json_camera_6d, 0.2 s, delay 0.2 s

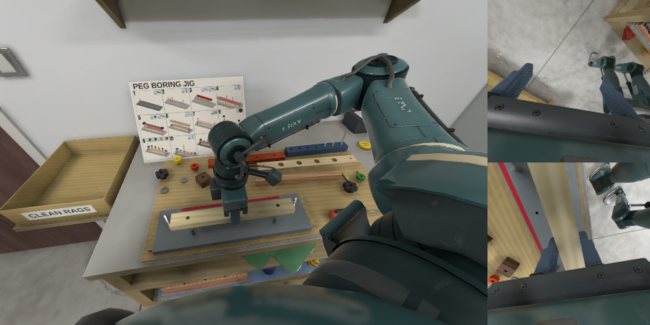R -23 122 458, 0 74 67, 16 66 -73, 34. L -558 284 2, 0 74 67, 81 -39 44, 110. Base. Head -36 42. Camera 502, 0 -74 -67
{"right": {"position": [-0.023, 0.122, 0.458], "rotation": [0.987, -0.110, 0.117, 0.160, 0.660, -0.734], "gripper": 0.034}, "left": {"position": [-0.558, 0.284, 0.002], "rotation": [-0.586, -0.541, 0.603, 0.810, -0.392, 0.436], "gripper": 0.110}, "base": [0.000, 0.000, 0.000], "head": [-0.626, 0.731]}

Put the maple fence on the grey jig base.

{"right": {"position": [-0.024, 0.142, 0.476], "rotation": [0.987, -0.110, 0.117, 0.161, 0.660, -0.734], "gripper": 0.000}, "left": {"position": [-0.558, 0.284, 0.002], "rotation": [-0.586, -0.541, 0.603, 0.810, -0.392, 0.436], "gripper": 0.110}, "base": [0.000, 0.000, 0.000], "head": [-0.625, 0.731]}
